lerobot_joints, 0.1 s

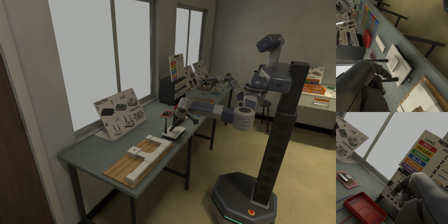R joints 54 35 -19 93 66 -78 -38, 548 -342 978, 45 29 -85, 79 31 52, 38, tips 15 11 124, 15 83 125, 6 44 74, -10 41 66, -22 39 60. L joints 85 86 -90 81 122 -67 -113, 484 421 935, 51 11 -85, -1 99 13, 55, tips 15 1 124, 15 -95 125, 6 -44 74, -10 -40 66, -22 -40 59. Torso joints 535. Base. Camera 19 1396 1530, 43 -80 -41, -88 -48 3
{"right_j1.pos": 53.9, "right_j2.pos": 35.3, "right_j3.pos": -19.3, "right_j4.pos": 93.3, "right_j5.pos": 66.3, "right_j6.pos": -78.3, "right_j7.pos": -37.9, "right_grip.pos": 39, "right_thumb_x.pos": 15.4, "right_thumb_y.pos": 10.6, "right_thumb_z.pos": 124.2, "right_index_x.pos": 14.8, "right_index_y.pos": 82.9, "right_index_z.pos": 124.9, "right_middle_x.pos": 6.2, "right_middle_y.pos": 43.5, "right_middle_z.pos": 74.2, "right_ring_x.pos": -10.2, "right_ring_y.pos": 40.6, "right_ring_z.pos": 66.4, "right_little_x.pos": -21.7, "right_little_y.pos": 38.6, "right_little_z.pos": 59.8, "left_j1.pos": 84.6, "left_j2.pos": 86.5, "left_j3.pos": -90.2, "left_j4.pos": 80.9, "left_j5.pos": 121.8, "left_j6.pos": -67.3, "left_j7.pos": -113.1, "left_grip.pos": 57, "left_thumb_x.pos": 14.8, "left_thumb_y.pos": 0.9, "left_thumb_z.pos": 124.3, "left_index_x.pos": 15.3, "left_index_y.pos": -94.8, "left_index_z.pos": 125.4, "left_middle_x.pos": 6.4, "left_middle_y.pos": -43.8, "left_middle_z.pos": 74.3, "left_ring_x.pos": -9.8, "left_ring_y.pos": -40.5, "left_ring_z.pos": 65.9, "left_little_x.pos": -21.7, "left_little_y.pos": -39.6, "left_little_z.pos": 59.3, "t1.pos": 535.4, "forward.pos": 0.0, "left.pos": 0.0, "turn_left.pos": 0.0}

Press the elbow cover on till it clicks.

{"right_j1.pos": 53.9, "right_j2.pos": 35.4, "right_j3.pos": -19.3, "right_j4.pos": 93.4, "right_j5.pos": 66.2, "right_j6.pos": -78.4, "right_j7.pos": -37.7, "right_grip.pos": 39, "right_thumb_x.pos": 15.3, "right_thumb_y.pos": 10.6, "right_thumb_z.pos": 124.2, "right_index_x.pos": 14.8, "right_index_y.pos": 82.9, "right_index_z.pos": 124.9, "right_middle_x.pos": 6.3, "right_middle_y.pos": 43.5, "right_middle_z.pos": 74.3, "right_ring_x.pos": -10.2, "right_ring_y.pos": 40.7, "right_ring_z.pos": 66.4, "right_little_x.pos": -21.4, "right_little_y.pos": 38.6, "right_little_z.pos": 59.8, "left_j1.pos": 86.5, "left_j2.pos": 88.1, "left_j3.pos": -89.6, "left_j4.pos": 83.8, "left_j5.pos": 122.9, "left_j6.pos": -67.7, "left_j7.pos": -111.5, "left_grip.pos": 57, "left_thumb_x.pos": 14.7, "left_thumb_y.pos": 0.8, "left_thumb_z.pos": 124.3, "left_index_x.pos": 15.2, "left_index_y.pos": -94.5, "left_index_z.pos": 125.4, "left_middle_x.pos": 6.4, "left_middle_y.pos": -44.0, "left_middle_z.pos": 73.7, "left_ring_x.pos": -9.8, "left_ring_y.pos": -40.5, "left_ring_z.pos": 65.7, "left_little_x.pos": -21.4, "left_little_y.pos": -39.6, "left_little_z.pos": 58.8, "t1.pos": 533.9, "forward.pos": 0.0, "left.pos": 0.0, "turn_left.pos": 0.0}
